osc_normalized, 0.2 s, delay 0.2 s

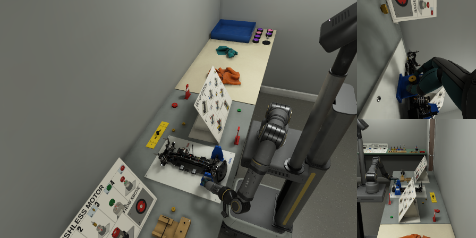R 300 343 47, 39 -58 -71, 88 0 48, 17, tips 13 19 105, 13 60 105, 5 37 59. Base. Camera 133 944 1066, 32 -66 -68, -92 -39 -6

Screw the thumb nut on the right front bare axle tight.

[0.010, -0.005, -0.004, 0.000, 0.652, -0.003, 0.60, 0.000, 0.000, 0.000, 0.000, 0.000, 0.000, 0.000, -0.001, 0.007, 0.000, 0.000, 0.000]
